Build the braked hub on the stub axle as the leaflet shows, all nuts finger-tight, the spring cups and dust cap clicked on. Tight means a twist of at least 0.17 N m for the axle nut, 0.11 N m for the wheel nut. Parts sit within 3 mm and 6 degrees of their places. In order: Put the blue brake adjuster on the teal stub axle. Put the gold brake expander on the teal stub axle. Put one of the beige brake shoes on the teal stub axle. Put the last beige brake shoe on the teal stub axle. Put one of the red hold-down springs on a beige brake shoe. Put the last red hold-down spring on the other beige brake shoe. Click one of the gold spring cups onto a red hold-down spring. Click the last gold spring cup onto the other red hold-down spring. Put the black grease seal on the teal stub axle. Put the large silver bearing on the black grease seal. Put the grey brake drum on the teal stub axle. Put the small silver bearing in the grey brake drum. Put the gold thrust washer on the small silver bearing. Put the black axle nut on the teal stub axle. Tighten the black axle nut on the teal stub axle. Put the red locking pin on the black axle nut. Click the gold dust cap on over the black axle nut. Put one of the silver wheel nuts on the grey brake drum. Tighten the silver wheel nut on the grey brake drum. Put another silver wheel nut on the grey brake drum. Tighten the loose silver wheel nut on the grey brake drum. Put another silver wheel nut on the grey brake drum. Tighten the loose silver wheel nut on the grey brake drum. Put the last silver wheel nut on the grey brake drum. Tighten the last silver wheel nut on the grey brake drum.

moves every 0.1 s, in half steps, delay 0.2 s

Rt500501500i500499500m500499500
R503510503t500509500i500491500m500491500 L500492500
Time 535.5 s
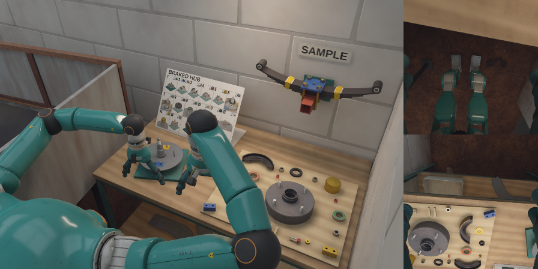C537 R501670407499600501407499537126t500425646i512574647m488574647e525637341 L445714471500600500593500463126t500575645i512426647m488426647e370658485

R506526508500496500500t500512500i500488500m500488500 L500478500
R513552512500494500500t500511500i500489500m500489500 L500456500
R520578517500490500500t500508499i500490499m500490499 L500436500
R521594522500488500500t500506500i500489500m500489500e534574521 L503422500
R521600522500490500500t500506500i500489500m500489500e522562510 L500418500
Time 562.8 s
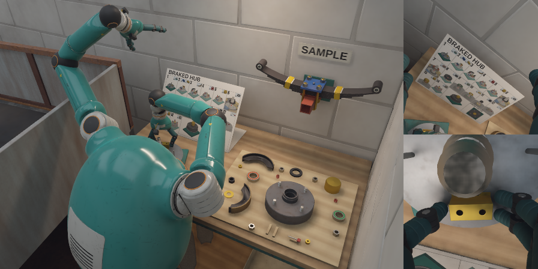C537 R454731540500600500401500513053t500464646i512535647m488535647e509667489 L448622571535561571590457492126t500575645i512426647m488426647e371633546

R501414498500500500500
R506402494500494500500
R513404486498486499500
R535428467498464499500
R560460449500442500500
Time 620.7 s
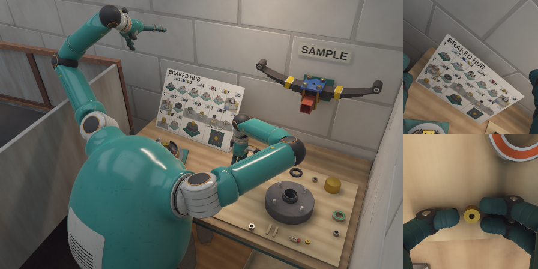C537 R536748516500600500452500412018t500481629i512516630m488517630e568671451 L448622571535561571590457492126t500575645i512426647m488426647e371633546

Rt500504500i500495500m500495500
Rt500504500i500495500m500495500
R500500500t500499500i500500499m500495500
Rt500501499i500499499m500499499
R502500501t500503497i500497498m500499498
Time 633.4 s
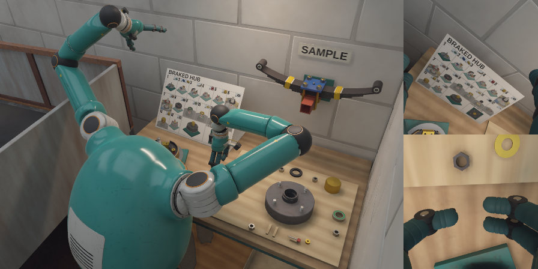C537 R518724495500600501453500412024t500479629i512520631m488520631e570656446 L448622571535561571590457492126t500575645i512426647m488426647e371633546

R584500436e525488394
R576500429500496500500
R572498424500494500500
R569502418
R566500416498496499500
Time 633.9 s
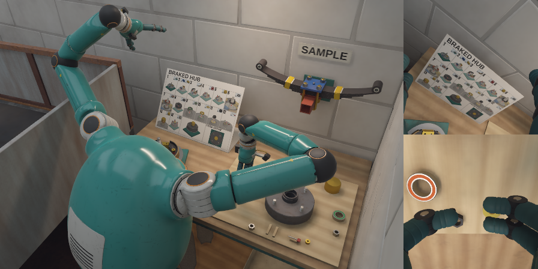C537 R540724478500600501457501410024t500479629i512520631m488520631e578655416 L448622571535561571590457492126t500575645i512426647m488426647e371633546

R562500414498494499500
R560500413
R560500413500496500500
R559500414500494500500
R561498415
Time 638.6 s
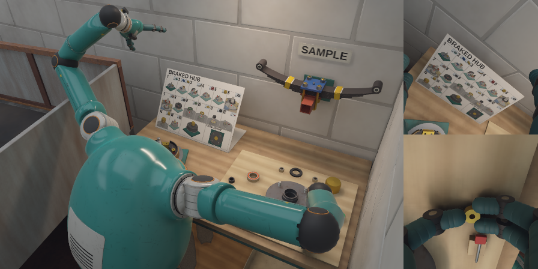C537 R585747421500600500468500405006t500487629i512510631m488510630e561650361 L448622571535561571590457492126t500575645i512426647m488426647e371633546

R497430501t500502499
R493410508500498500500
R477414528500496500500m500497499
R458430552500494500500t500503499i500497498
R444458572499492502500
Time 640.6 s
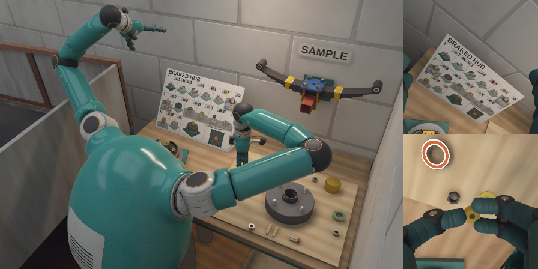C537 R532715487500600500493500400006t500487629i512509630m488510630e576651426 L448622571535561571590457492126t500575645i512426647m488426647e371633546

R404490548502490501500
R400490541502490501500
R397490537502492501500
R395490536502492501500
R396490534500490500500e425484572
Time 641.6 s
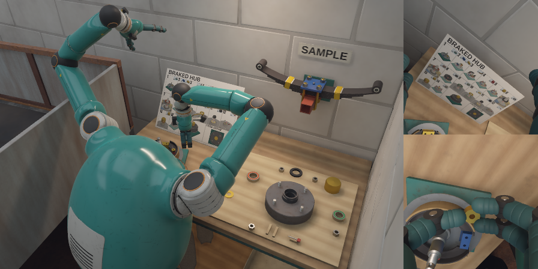C537 R479709512500600500512500401006t500487629i512509630m488510630e543647473 L448622571535561571590457492126t500575645i512426647m488426647e371633546

R395490533502490501500
R396494534500490500500
R399504534500492500500
R405522532502492501500
R425552525502492501500
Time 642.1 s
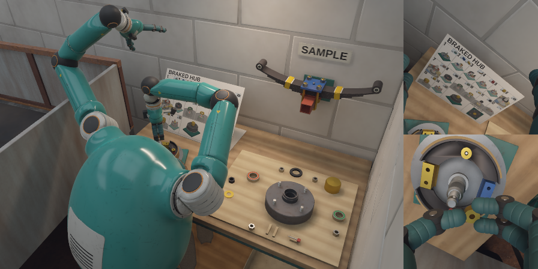C537 R450707521500600499521499402006t500487629i512509630m488510630e515646484 L448622571535561571590457492126t500575645i512426647m488426647e371633546

R450574517
R476570509
R494550503
R500526500
R500508500
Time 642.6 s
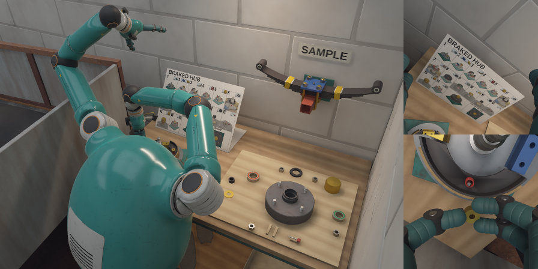C537 R433720527501600499526499403006t500487629i512509630m488510630e496654488 L448622571535561571590457492126t500575645i512426647m488426647e371633546

hold
hold
R512508503
R522516506
R524520507
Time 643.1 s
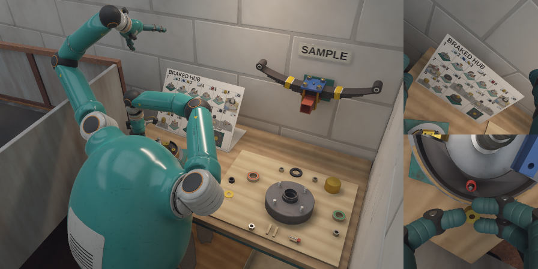C537 R433724527500600500526500403006t500487629i512509630m488510630e497656489 L448622571535561571590457492126t500575645i512426647m488426647e371633546

R516522505500498500500
R508522502
R502520501
R500512500
R500506500t500502500m500497498
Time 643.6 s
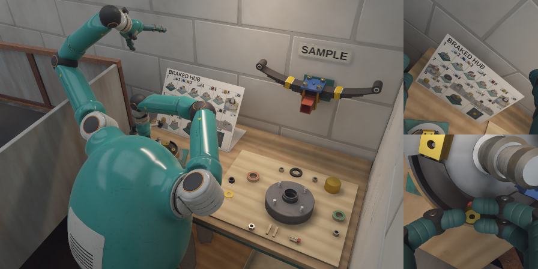C537 R437729529500600500526500404006t500487629i512509630m488510630e500659489 L448622571535561571590457492126t500575645i512426647m488426647e371633546

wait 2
Ri500498499m500498499
Rt500501500i500499500m500499500
Rt500499500i500501500m500501500
Rt500498500i500502500m500502500
Rt500496500i500504500m500504500
R500502500t500495500i500505500m500505500
R500494500t500492502i500509501m500508501
R500486500t500492502i500507501m500506501
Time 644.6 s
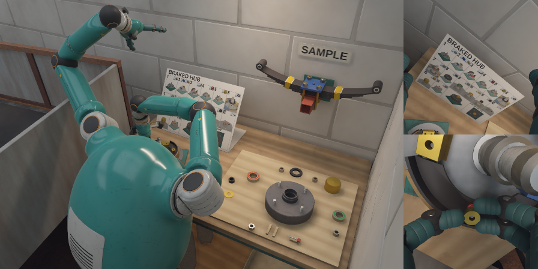C537 R437730529500600500526500404010t500485628i512511630m488512630e500660489 L448622571535561571590457492126t500575645i512426647m488426647e371633546

R498480499t500493502
R498482499t500499500
R500488500t500502499
Rt500503499
hold
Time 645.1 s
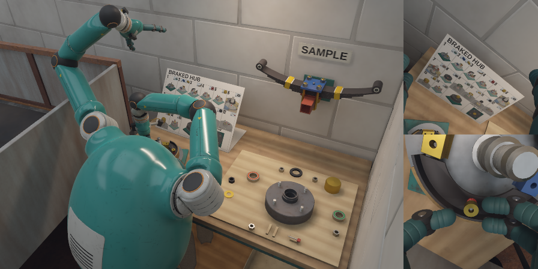C537 R437726528500600500526500404025t500477630i512519631m488519630e500658489 L448622571535561571590457492126t500575645i512426647m488426647e371633546

hold
Rt500505500i500495500m500495500
hold
Ri500495500m500495500
R500502500t500503500i500495500m500495500
R500508500t500503500i500495500m500495500
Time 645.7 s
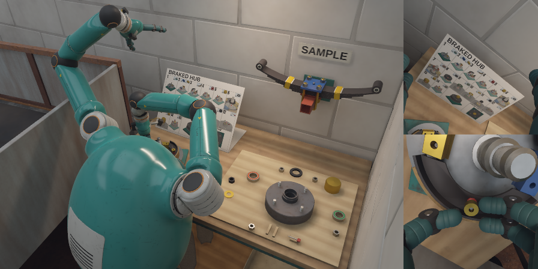C537 R437726528500600500526500404015t500483629i512515631m488515631e500657489 L448622571535561571590457492126t500575645i512426647m488426647e371633546

R500512500t500503500i500495500m500495500
R500514500t500504500i500495500m500495500
R500514500t500504500i500495500m500495500
Rt500499500i500499499m500499499
Rt500506496i500493495m500494496
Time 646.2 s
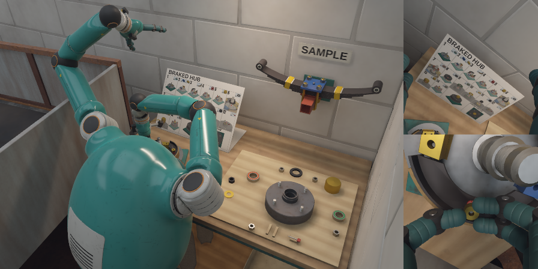C537 R437728528500600500526500403006t500487629i512510631m488509631e500659489 L448622571535561571590457492126t500575645i512426647m488426647e371633546

R500510500t500513491i500488491m500488492
Rt500518488i500484489m500484490
Rt500514492i500487493m500488493
R500500500t500505498i500495498m500496498
R500492500500500500500t500499500i500501500m500501500
R499488502t500497500i500502500m500502500
R499488502t500496500i500504500m500504500
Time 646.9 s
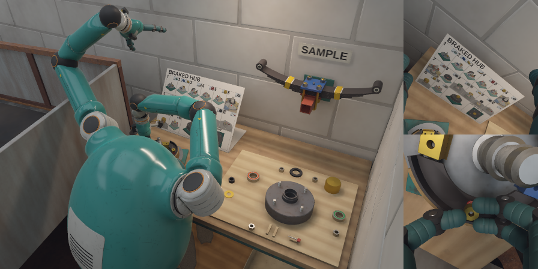C537 R437728528500600500526500403005t500487628i512510631m488509631e500659489 L448622571535561571590457492126t500575645i512426647m488426647e371633546

Rt500495500i500505500m500505500
R500500500500498500500i500507500m500507500
R500506500t500497501
R500510500500502500500m500504500
R500514500
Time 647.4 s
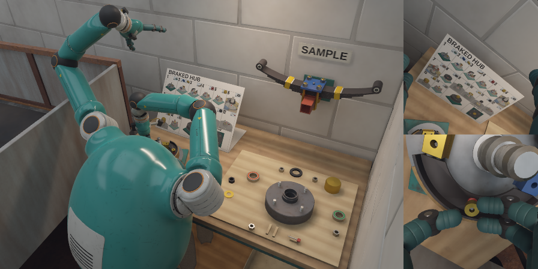C537 R437727529500600500527500404015t500482628i512515631m488514631e500658489 L448622571535561571590457492126t500575645i512426647m488426647e371633546

R500514500
hold
hold
R500502500
hold
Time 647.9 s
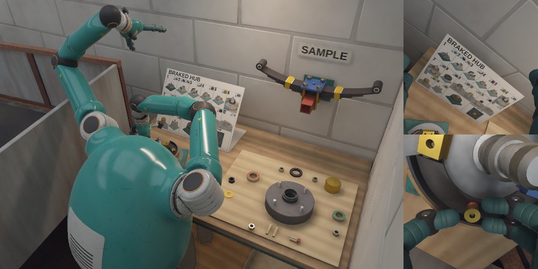C537 R437729529500600500526500403021t500481629i512518631m488518631e500659489 L448622571535561571590457492126t500575645i512426647m488426647e371633546

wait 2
R501502498500498500500t500506501i500494500m500495500
hold
Rm500495500
Rt500503500i500494499m500495500
R500500500t500498500i500494500m500495500
Ri500495500m500495500
Ri500500499m500495500
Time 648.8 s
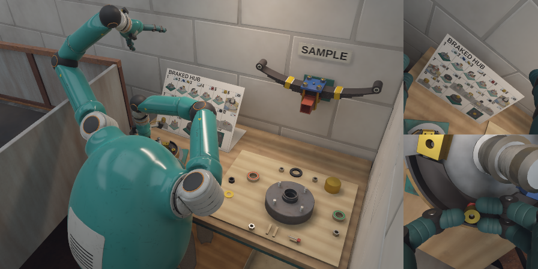C537 R437730529500600500527500404009t500486630i512512631m488513631e501659489 L448622571535561571590457492126t500575645i512426647m488426647e371633546

Ri500501499m500495500
Rt500502499i500498499m500499499
Rt500504498i500496499m500498498
R499498502t500504498
R499496502t500502499
R499494502500502500500t500502499
R499494502m500497498
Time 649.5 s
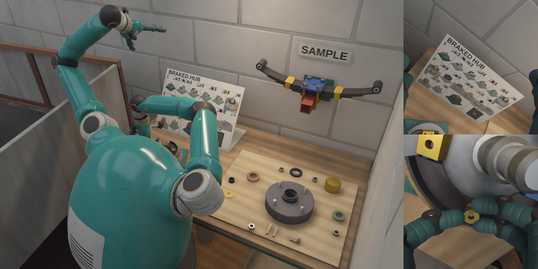C537 R437730528500600500527500404006t500485629i512508631m488509631e501659489 L448622571535561571590457492126t500575645i512426647m488426647e371633546

Ri500496498
Rt500502499
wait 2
R500496500500498500500t500501500i500498499m500498499
Rt500499500i500499500m500500499
Rt500498500i500502500m500502500
Rt500497500i500503500m500503500
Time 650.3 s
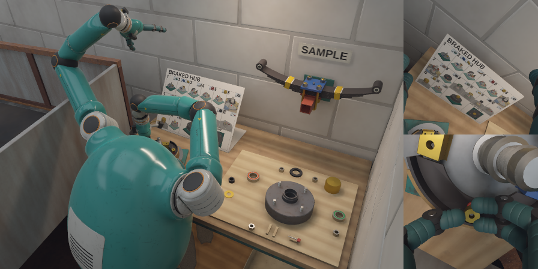C537 R437729528500600500526500404006t500486629i512509631m488509632e501659489 L448622571535561571590457492126t500575645i512426647m488426647e371633546

R500498500t500496500i500504499m500504500
R500498500t500492500i500510499m500510499
R498484499t500496500m500508499
R498462499
R500434500i500502500
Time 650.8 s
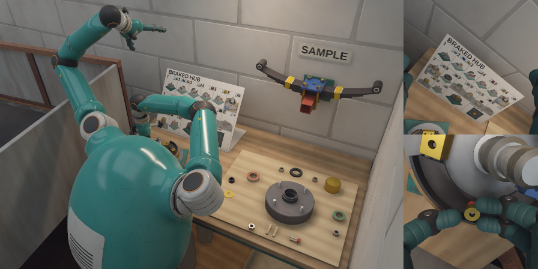C537 R437728529500600500527501404016t500481629i512514631m488515632e501659489 L448622571535561571590457492126t500575645i512426647m488426647e371633546

R501412498
R509400496
R524402495
R554432490
R585468485
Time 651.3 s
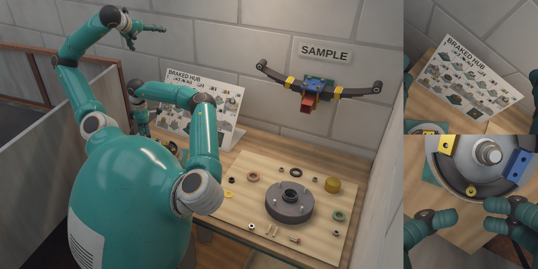C537 R438709528500600501526501404024t500479629i512520631m488520631e501649487 L448622571535561571590457492126t500575645i512426647m488426647e371633546

R602500483497498501500
R607518484
R604526484498498499500
R605528483
R605528483500498500500
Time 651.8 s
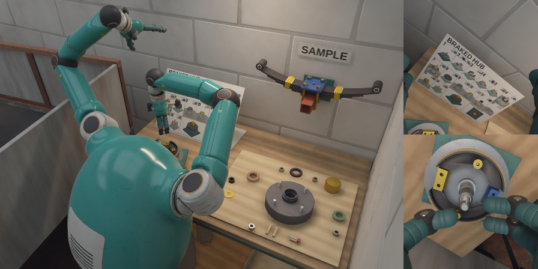C537 R460702525499600500527500404024t500479629i512520631m488520631e522645482 L448622571535561571590457492126t500575645i512426647m488426647e371633546

R605528483500498500500
R605528483498498499500m500500499
R605528483498498499500
R605528483
R605526483501498498500
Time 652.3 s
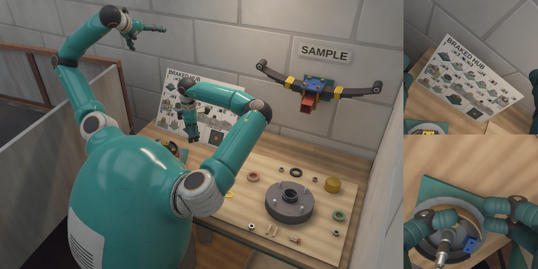C537 R489709520499600500529500404024t500479629i512520631m488520631e546650471 L448622571535561571590457492126t500575645i512426647m488426647e371633546

R605526483
R602526483498498499500
R605528483
R604528484500498500500
R605528483500498500500
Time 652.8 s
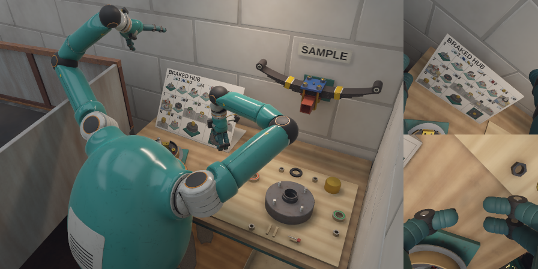C537 R517717515500600500531500405024t500479629i512520631m488520630e563656455 L448622571535561571590457492126t500575645i512426647m488426647e371633546

R603526482500498500500
R604526484e526510452
R604526484501498498500e522508455
R603526482e518510457
R602524483500498500500
